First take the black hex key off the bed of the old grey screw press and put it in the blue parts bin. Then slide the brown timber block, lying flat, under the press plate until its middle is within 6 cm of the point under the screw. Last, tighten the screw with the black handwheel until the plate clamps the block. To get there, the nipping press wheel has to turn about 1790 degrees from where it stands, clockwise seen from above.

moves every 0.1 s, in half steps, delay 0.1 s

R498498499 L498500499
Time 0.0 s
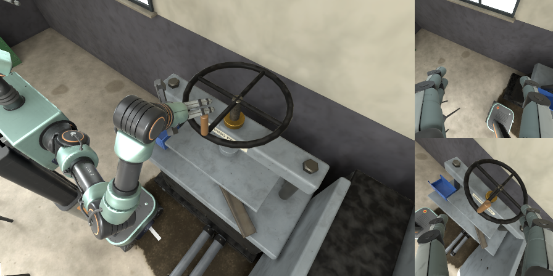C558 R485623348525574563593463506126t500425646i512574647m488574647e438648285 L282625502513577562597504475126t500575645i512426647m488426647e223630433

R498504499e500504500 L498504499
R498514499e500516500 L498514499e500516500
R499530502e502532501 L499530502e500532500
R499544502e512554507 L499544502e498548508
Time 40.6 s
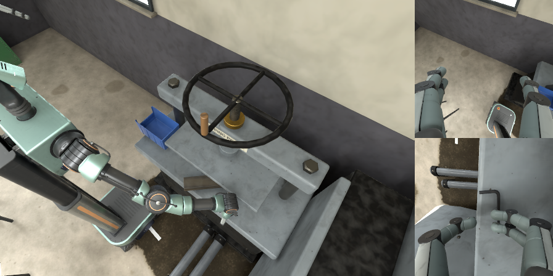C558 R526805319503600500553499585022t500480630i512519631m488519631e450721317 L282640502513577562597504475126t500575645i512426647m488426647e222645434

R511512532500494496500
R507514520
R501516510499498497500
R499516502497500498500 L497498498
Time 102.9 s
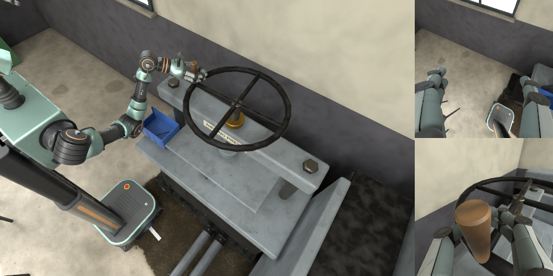C558 R496671439594534506507500400012t500484645i512514647m488514647e410716401 L281625503513577562597504475126t500575645i512426647m488426647e222631434

R505500496
hold
hold
R501498494
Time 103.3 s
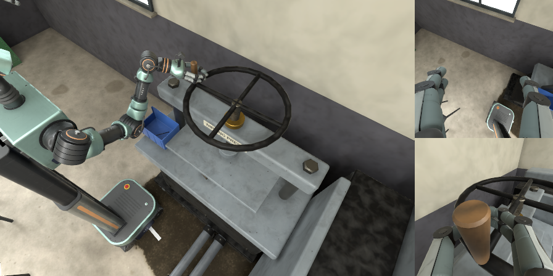C558 R497671439594534506507500400012t500484645i512514647m488514647e411716401 L282625503513577562597504475126t500575645i512426647m488426647e222630434

hold
R504498500500498500500t500495500i500506500m500505500
R517500522501496498500t500487500i500514500m500514500
R535498544501494498500t500479500i500522500m500521500
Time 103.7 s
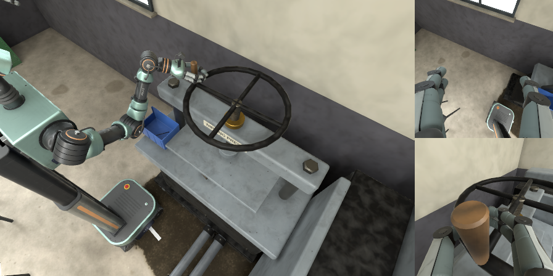C558 R497671439594534507507500400014t500484645i512514647m488515647e411716401 L281625503513577562597504475126t500575645i512426647m488426647e222630434

R555500560499492497500
R571498568499492497500i500511500
R592502573501492498500i500504500
R607502570500492500500i500502500
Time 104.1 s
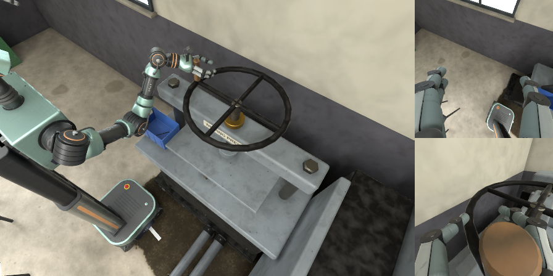C558 R507671451594532511512500401053t500464645i512535647m488534647e419710402 L281625502513577562597504475126t500575645i512426647m488426647e222630434

R612504554499492502500i500502500
R607502535498492503500
R578498514499496506500i500501500
R530494497501500510500i500499500
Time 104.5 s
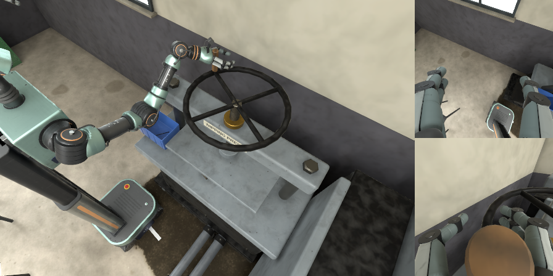C558 R529671464593532515516499401056t500463645i512537647m488536647e433695402 L281625504513577562597504475126t500575645i512426647m488426647e222630434

R454486487504506516500
R402484477508512521500
R407502452515522523500
R445520428522532525500
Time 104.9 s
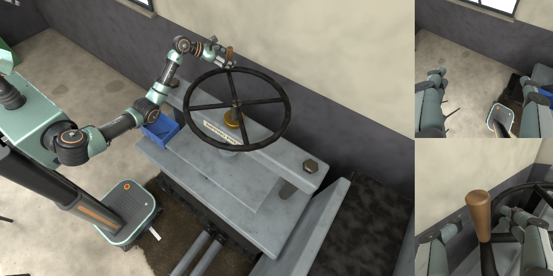C558 R525670462590542513512504401056t500463645i512536647m488536647e432692404 L282625502513577562597504475126t500575645i512426647m488426647e222631434

R495536414528538523500
R536542415531542518500
R557552431529544517500
R556552456524540514500
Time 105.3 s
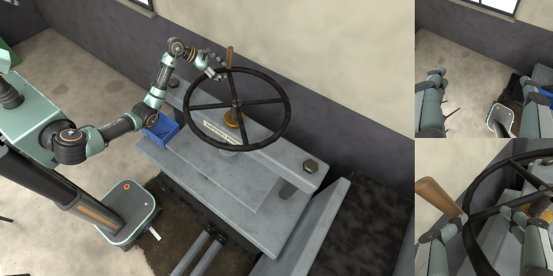C558 R520676447584554500485523404056t500463645i512536647m488536647e434697400 L281625503513577562597503475126t500575645i512426647m488426647e222630433

R543534482516530512500
R541522501508518510500
R558514511507510509500i500504502
R575512514506504506500
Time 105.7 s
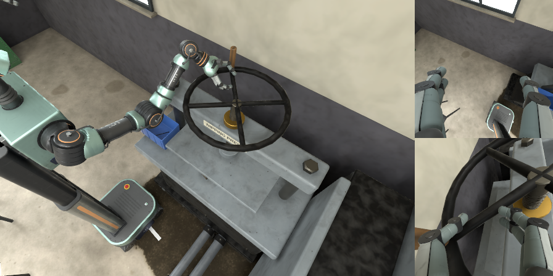C558 R528682441578562488461532414055t500463645i512534645m488536647e440689399 L280625503514577562597503475126t500575645i512426647m488426647e222630434

R592514510504492505500i500500502
R601520502500480504500
R608524487499468502500i500491503
R609522469497464501500i500491503
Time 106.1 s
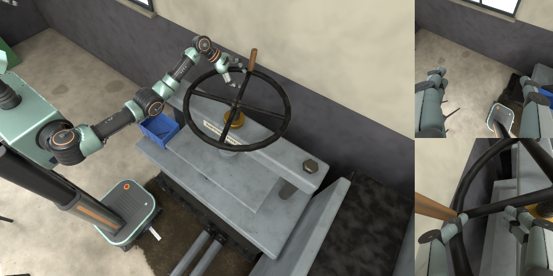C558 R541681444575565490461532414059t500463645i512543645m488536647e445671398 L280625502514577562597503475126t500575645i512426647m488426647e222629433

R596516448497466501500i500495502
R574502430497474501500i500498501
R550494420496486500500i500501499
R531494416495498501500
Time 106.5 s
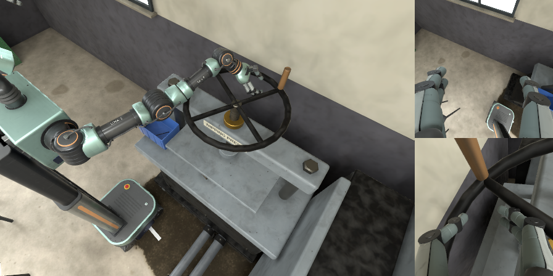C558 R562686434575566504479529407054t500463645i512532648m488536647e453665388 L283625503513577562597504475126t500575645i512426647m488426647e223630434

R521496417495506504500i500504499
R515500420497514505500
R510504416496522507500m500503500 L505498499
R503508409497528510500m500505500
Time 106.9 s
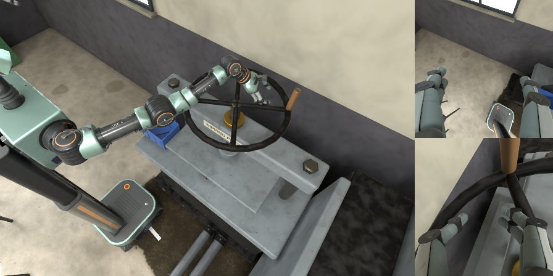C558 R567685419573568499475525406054t500463645i512535647m488532647e457665382 L281625503513577562597503475126t500575645i512426647m488426647e222631434

R494508408496530511500m500507500 L503496490
R485508412496530511500m500509500
R479508422498528511500m500510500
R477506437498526511500m500510499
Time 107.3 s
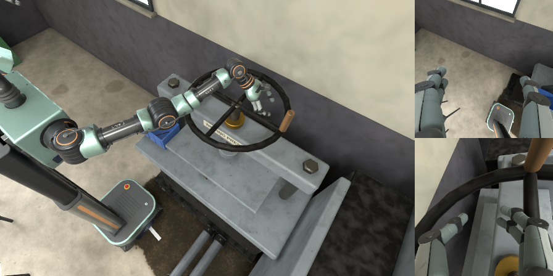C558 R566686405567573484457520412053t500463645i512536647m488530647e459666378 L282625504513578562597504475126t500575645i512426647m488426647e222631434

R476506454498524508500m500508499
R479496469496522502500m500503500 L499500502
R484474484496516495500m500498500
R487444490493508489500m500496501 L499500502
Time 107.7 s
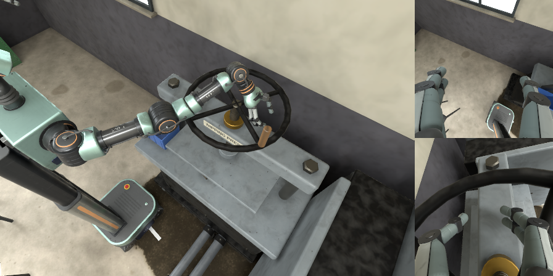C558 R561687391557576469438516423059t500463645i512536647m488541646e459667377 L282625502513577562597504475126t500575645i512426647m488426647e222631434

R480414486491498488500m500496500
R468396479490490489500
R453392465487486490500
R442406456486486492500
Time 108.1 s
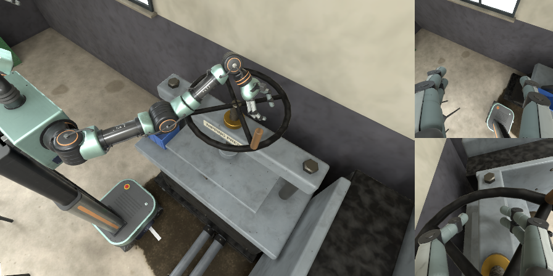C558 R559674390562570465438516423057t500463645i512536647m488537647e459669377 L282625503513577562597504475126t500575645i512426647m488426647e222630433

R434424447485488494500 L498498496
R434444438483488493500
R444476430482490487500
R456506425481494484500
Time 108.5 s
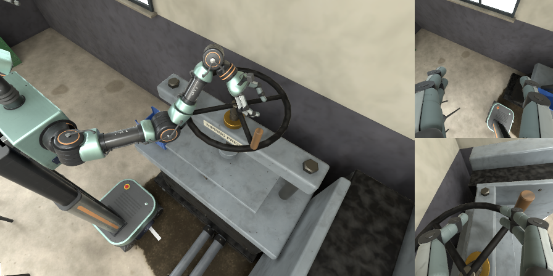C558 R546655380570563465447512416057t500463645i512536647m488536646e460679371 L282625502513577562597504475126t500575645i512426647m488426647e222630433

R468534428481496484500
R479554434482496487500
R494562443485496494500
R508558451488498497500
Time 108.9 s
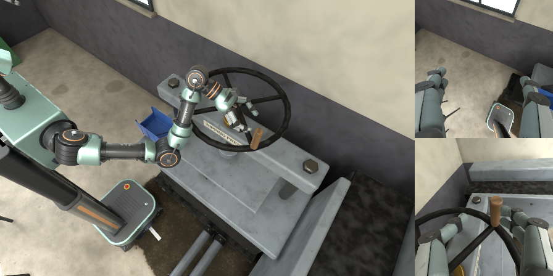C558 R537659364579548461453505412057t500463645i512536647m488536646e461694350 L282625503513577562597504475126t500575645i512426647m488426647e222630433

R532544458490496494500
R549528468493494489500
R537512480496494491500
hold
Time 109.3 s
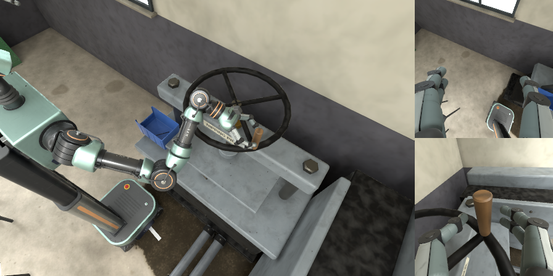C558 R544669356582540460456500410057t500463645i512536647m488536646e459696331 L282625502513577562597504475126t500575645i512426647m488426647e222630433

hold
R496498500
hold
hold
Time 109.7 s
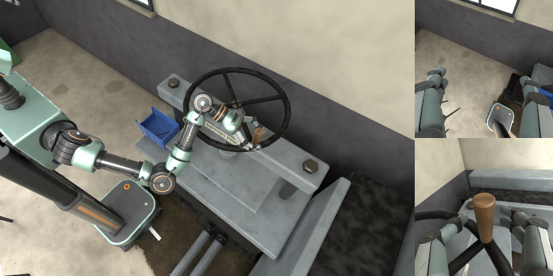C558 R546670355583539461458500409057t500463645i512536647m488536646e459696328 L282625503513577562597504475126t500575645i512426647m488426647e222630433

R497498498
R496498500
hold
hold
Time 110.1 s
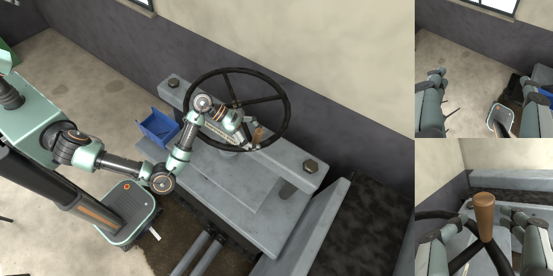C558 R545670355583539461458500409057t500463645i512536647m488536646e458696329 L282625502513577562597504475126t500575645i512426647m488426647e222630433

hold
R517504491499498495500t500508500i500491500m500492500
R538510483498496492500t500512500i500488500m500488500
R543514474498496492500t500512500i500488500m500488500
R535512472498498492500t500512500i500487500m500488500
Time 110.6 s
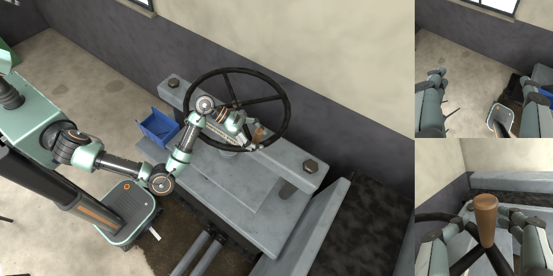C558 R549671354585536462459500409045t500469645i512530647m488531646e458696327 L282625503513577562597504475126t500575645i512426647m488426647e222630433

R525508478t500512500i500487500m500488500
R507500488499502497500t500503499i500497499m500498499
R466496499495508492500t500512495i500490496m500491497
R425496505490516485500t500502500i500498500m500498500
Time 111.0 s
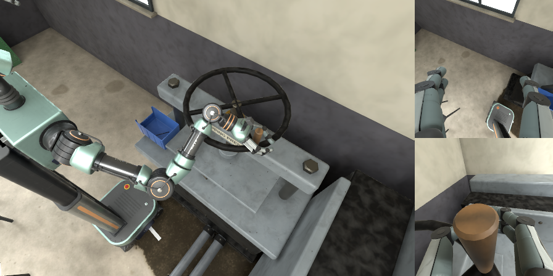C558 R555673350586532462459501409019t500482645i512517647m488518646e458695323 L282625502513577562597504475126t500575645i512426647m488426647e222630433

R399500505488516486500t500511497i500491498m500492498
R385500506488514486500t500519492i500486495m500486496
R379486508487512478500t500527486i500482492m500482493
R381472513488508470500t500519490i500489495m500489496
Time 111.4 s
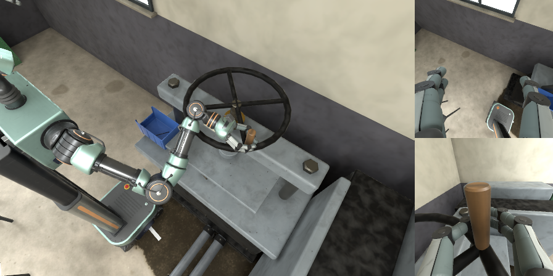C558 R538673352585520451450498413006t500487644i512509644m488511644e454699318 L283625503513577562597504475126t500575645i512426647m488426647e222630433

R383478526491504476500t500508497i500496499m500495499
R388496541494500490500t500487507i500511505m500510505
R402506556501494505500t500486507
R414506567507488516500t500486506
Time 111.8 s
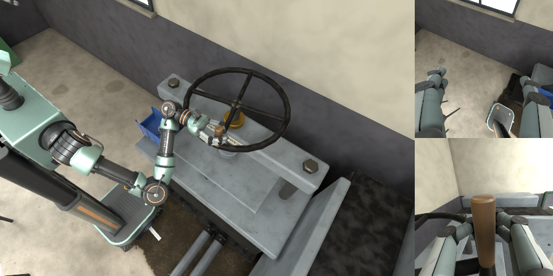C558 R513669357585504448448501415000t500495641i512504643m488505643e448712324 L281625502513577562597504475126t500575645i512426647m488426647e222630433

R427504576509482519500t500494502
R437504583510478522500t500499500
R442504594509476519500t500502499
R450502605509472517500m500495498
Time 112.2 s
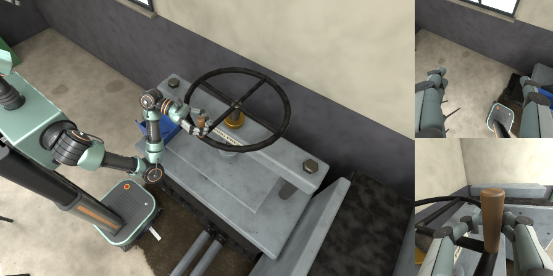C558 R499671370589516457456500410017t500483646i512516647m488518648e435727355 L282625502513577562597504475126t500575645i512426647m488426647e223630433

R460502618505470515500i500497500m500493498
R474504626504468514500i500496500m500492498
R488504630503468511500i500497499m500492498
R500504630502468508500m500493498
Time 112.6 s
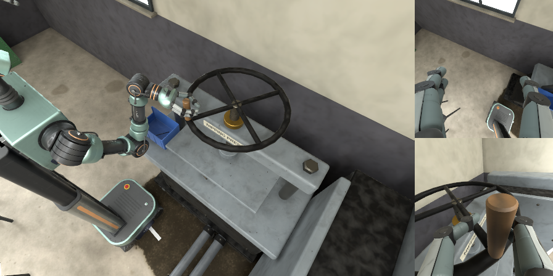C558 R488672395593531479478500402014t500485646i512515647m488516647e414728386 L281625502513577562597504475126t500575645i512426647m488426647e222630433

R513502624501472505500
R524500621501474503500m500500501
R535500614500478500500i500500501m500503501
R544502603501482498500 L502498497
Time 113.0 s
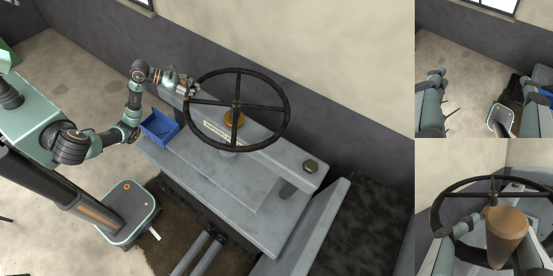C558 R490673423594535499498500400010t500485645i512513646m488511646e406721398 L281625503513577562597504475126t500575645i512426647m488426647e222630433

R535502567501490498500m500503500
R515500525
Rm500501500
hold
